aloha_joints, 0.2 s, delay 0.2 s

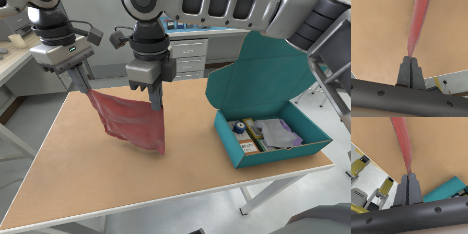R joints 101 27 -86 104 103 -96 24, 394 -62 226, -1 0 -100, 82 -58 -1, 2. L joints 106 24 -98 75 104 -93 -75, 519 113 228, 0 0 -100, -82 58 0, 2. Torso joints 391. Base. Head -17 46. Camera 117 -24 465, 67 -21 -72, -30 -96 0
[1.844, 0.410, -1.702, 1.304, 1.816, -1.618, -1.302, 0.02, 1.769, 0.469, -1.504, 1.816, 1.792, -1.677, 0.413, 0.02, 0.391, 0.000, 0.000, 0.000, -0.300, 0.801]

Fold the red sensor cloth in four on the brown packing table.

[1.878, 0.467, -1.699, 1.379, 1.832, -1.634, -1.042, 0.00, 1.783, 0.472, -1.502, 1.696, 1.788, -1.710, 0.054, 0.04, 0.391, 0.000, 0.000, 0.000, -0.299, 0.801]
